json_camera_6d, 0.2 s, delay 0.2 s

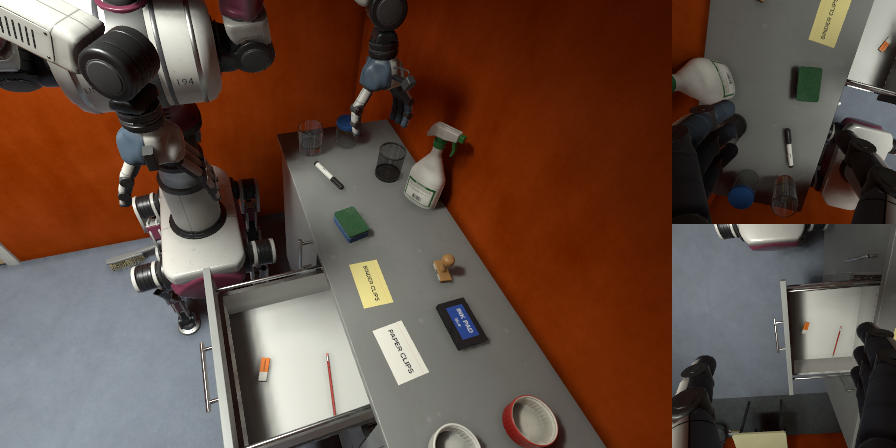R -292 -57 651, -8 63 77, 95 -19 25, 126, tips 0 -75 145, 23 74 147, 0 74 147, -23 74 147. L 100 -233 843, 3 74 67, -88 33 -33, 94, tips 0 59 146, 23 -53 147, 0 -53 147, -23 -53 147. Camera 1026, 8 -63 -77
{"right": {"position": [-0.292, -0.057, 0.651], "rotation": [-0.309, -0.751, 0.584, 0.948, -0.195, 0.252], "gripper": 0.126, "thumb": [0.000, -0.075, 0.145], "index": [0.023, 0.074, 0.147], "middle": [0.000, 0.074, 0.147], "ring": [-0.023, 0.074, 0.147]}, "left": {"position": [0.100, -0.233, 0.843], "rotation": [0.468, 0.583, -0.665, -0.883, 0.334, -0.329], "gripper": 0.094, "thumb": [0.000, 0.059, 0.146], "index": [0.023, -0.053, 0.147], "middle": [0.000, -0.053, 0.147], "ring": [-0.023, -0.053, 0.147]}}

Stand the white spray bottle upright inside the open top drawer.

{"right": {"position": [-0.292, -0.057, 0.651], "rotation": [-0.309, -0.751, 0.584, 0.948, -0.194, 0.252], "gripper": 0.126, "thumb": [0.000, -0.075, 0.145], "index": [0.023, 0.074, 0.147], "middle": [0.000, 0.074, 0.147], "ring": [-0.023, 0.074, 0.147]}, "left": {"position": [0.186, -0.277, 0.870], "rotation": [0.603, 0.356, -0.714, -0.777, 0.466, -0.423], "gripper": 0.072, "thumb": [0.000, 0.047, 0.146], "index": [0.023, -0.042, 0.147], "middle": [0.000, -0.042, 0.147], "ring": [-0.023, -0.042, 0.147]}}
